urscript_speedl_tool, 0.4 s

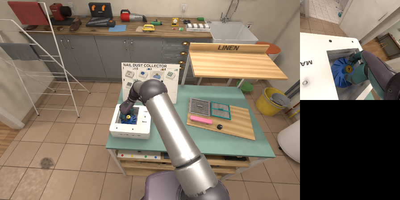R -147 787 512, 0 100 1, -78 0 -62, 30, tips 15 24 125, 24 69 125, 6 70 125, -10 40 66, -21 40 59. Base. Camera 847, 0 77 64, 100 0 0

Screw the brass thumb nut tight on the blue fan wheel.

speedl(in_tool([0.000, 0.000, 0.000, -0.01, 0.01, -0.74]), a=5)
rq_move(206)
set_thumb([0.000, 0.016, 0.000])
set_index([0.000, -0.013, 0.000])
set_middle([0.000, -0.013, 0.000])
set_ring([0.000, 0.000, 0.000])
set_little([0.000, 0.000, 0.000])
set_base([0.000, 0.000, 0.000])
